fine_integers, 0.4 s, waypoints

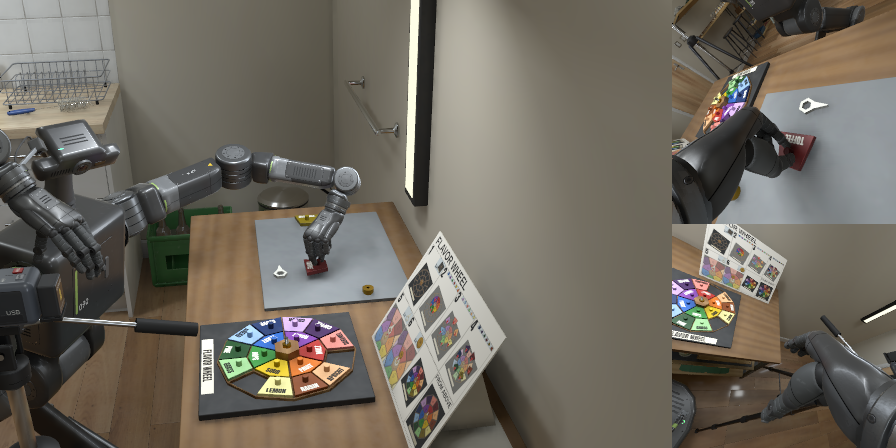R 267 -273 394, -1 1 -100, 100 0 -1, 96, tips 15 -12 123, 21 106 124, 4 106 125, -13 107 122, -28 104 102. L 472 457 50, 0 0 -100, 43 90 0, 1, tips 15 -33 124, 16 -55 126, 6 -44 67, -10 -41 59, -21 -40 54. Base. Camera 1021 -1233 997, -25 87 -43, 96 28 -1
26661,-27292,39391,-22134,-22164,28,9600,1498,-1204,12306,2110,10566,12424,396,10634,12532,-1254,10671,12162,-2815,10438,10222,47222,45669,4989,-6879,-30617,29,149,1481,-3297,12438,1606,-5537,12576,640,-4354,6677,-1007,-4124,5886,-2141,-3991,5372,0,0,0

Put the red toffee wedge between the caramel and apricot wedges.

26602,-27328,39398,-22194,-22208,9,9600,1492,-1200,12307,2112,10562,12425,393,10631,12533,-1256,10666,12164,-2816,10434,10224,48953,41735,8257,-2248,-31301,41,0,1593,-4500,12071,1805,-4276,12202,640,-4354,6377,-1007,-4224,5586,-2141,-4091,5172,5,-18,1
